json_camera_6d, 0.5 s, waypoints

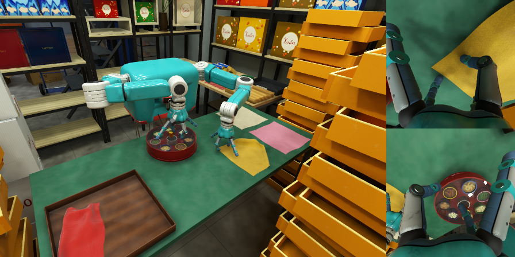R -67 22 894, -4 85 52, -59 -44 68, 50, tips 0 -32 123, 96 0 108, 0 32 123, -96 0 108. L 159 94 1069, -3 85 53, 82 -28 50, 50, tips 0 32 123, 96 0 109, 0 -32 123, -93 0 112. Base. Camera 648, 4 -85 -52
{"right": {"position": [-0.067, 0.022, 0.894], "rotation": [-0.806, 0.282, -0.521, -0.591, -0.438, 0.677], "gripper": 0.050, "thumb": [0.000, -0.032, 0.123], "index": [0.096, 0.000, 0.108], "middle": [0.000, 0.032, 0.123], "ring": [-0.096, 0.000, 0.108]}, "left": {"position": [0.159, 0.094, 1.069], "rotation": [-0.578, -0.445, 0.684, 0.815, -0.285, 0.504], "gripper": 0.050, "thumb": [0.000, 0.032, 0.123], "index": [0.096, 0.000, 0.109], "middle": [0.000, -0.032, 0.123], "ring": [-0.093, 0.000, 0.112]}, "base": [0.000, 0.000, 0.000]}

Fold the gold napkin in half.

{"right": {"position": [-0.067, 0.022, 0.894], "rotation": [-0.806, 0.282, -0.521, -0.591, -0.438, 0.677], "gripper": 0.050, "thumb": [0.000, -0.032, 0.123], "index": [0.097, 0.000, 0.108], "middle": [0.000, 0.032, 0.123], "ring": [-0.096, 0.000, 0.108]}, "left": {"position": [0.160, 0.099, 1.072], "rotation": [-0.578, -0.445, 0.684, 0.815, -0.285, 0.504], "gripper": 0.032, "thumb": [0.000, 0.027, 0.123], "index": [0.097, 0.000, 0.109], "middle": [0.000, -0.028, 0.123], "ring": [-0.096, 0.000, 0.108]}, "base": [0.000, 0.000, 0.000]}
